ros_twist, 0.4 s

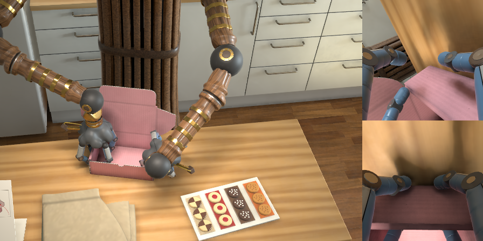R 581 -78 870, 0 2 -100, -69 73 1, 58, tips 0 -39 179, 39 0 179, 0 39 179, -39 0 179. L 576 165 917, -77 3 -64, 57 46 -67, 76, tips 0 47 179, 48 0 179, 0 -48 179, -49 1 179. Base. Camera 1837 226 2365, -70 0 -71, -5 100 5

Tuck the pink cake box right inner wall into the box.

right_twist: {linear: {x: 0.000, y: 0.000, z: 0.000}, angular: {x: 0.00, y: 0.00, z: 0.00}}
right_gripper: {position: 0.062}
right_thumb: {thumb_x: 0.000, thumb_y: 0.000, thumb_z: 0.000}
right_index: {index_x: 0.000, index_y: 0.000, index_z: 0.000}
right_middle: {middle_x: 0.000, middle_y: 0.000, middle_z: 0.000}
right_ring: {ring_x: 0.000, ring_y: 0.000, ring_z: 0.000}
left_twist: {linear: {x: -0.009, y: -0.005, z: -0.014}, angular: {x: 0.13, y: -0.16, z: 0.13}}
left_gripper: {position: 0.076}
left_thumb: {thumb_x: 0.000, thumb_y: 0.000, thumb_z: 0.000}
left_index: {index_x: 0.000, index_y: 0.000, index_z: 0.000}
left_middle: {middle_x: 0.000, middle_y: 0.000, middle_z: 0.000}
left_ring: {ring_x: 0.000, ring_y: 0.000, ring_z: 0.000}
cmd_vel: {linear: {x: 0.000, y: 0.000}, angular: {z: 0.002}}
